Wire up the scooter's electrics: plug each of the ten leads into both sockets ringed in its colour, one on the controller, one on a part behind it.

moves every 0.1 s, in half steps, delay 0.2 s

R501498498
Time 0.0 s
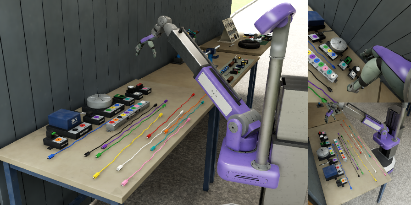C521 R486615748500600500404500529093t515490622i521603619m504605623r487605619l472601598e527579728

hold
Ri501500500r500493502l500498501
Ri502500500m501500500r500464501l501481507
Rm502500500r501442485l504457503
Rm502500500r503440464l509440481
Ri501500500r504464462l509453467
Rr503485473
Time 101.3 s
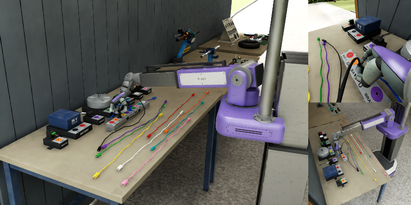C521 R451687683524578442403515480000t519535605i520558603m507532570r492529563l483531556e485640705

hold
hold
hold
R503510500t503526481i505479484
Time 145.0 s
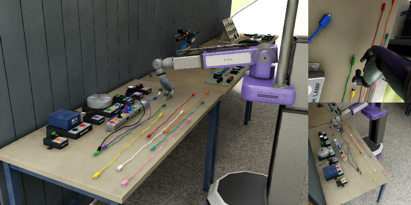C521 R515687744481579442577549542011t517527604i517569605m506536587r491531578l482532570e530629755

R501492498533426503500
R501490498532426497500
R501490498533426493500
R498490499534426488500
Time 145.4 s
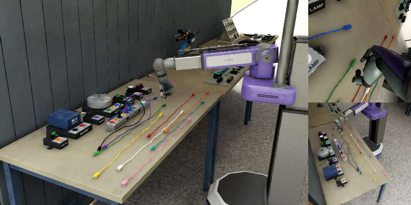C521 R516686745504591458540537584011t517527604i517569605m506536587r491531578l482532570e531625740

R498490499535426484500
R501492498536426480500
R501492498537428475500
R500490497538432471500
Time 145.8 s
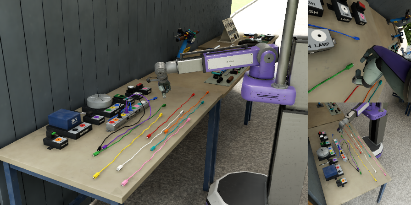C521 R516684746527596491491512599011t517527604i517569605m506536587r491531578l482532570e533626725

R500490497537434468500
R501492498537440468500
R500492500533450470500
R500494500529460472500
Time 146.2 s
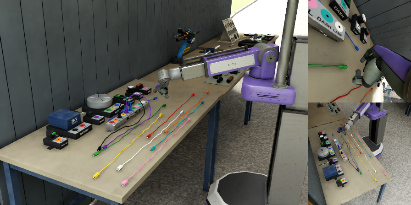C521 R516681746541585534445494583011t517527604i517569605m506536587r491531578l482532570e538632712

R500494500525466474500
R502498501521474479500
R502500501517480485500
R502508501510488490500
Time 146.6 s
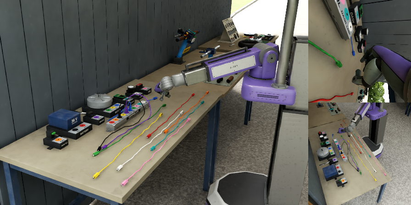C521 R516680747542566562422492562011t517527604i517569605m506536587r491531578l482532570e542638705

R502514501505492494500
R502514501
R502512501
hold
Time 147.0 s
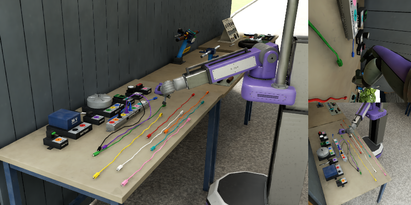C521 R516681748541558570416493555011t517527604i517569605m506536587r491531578l482532570e544643703

R502502501
hold
hold
R503508502t500501500i500499500
R503520502500502500500t500502500i500498500
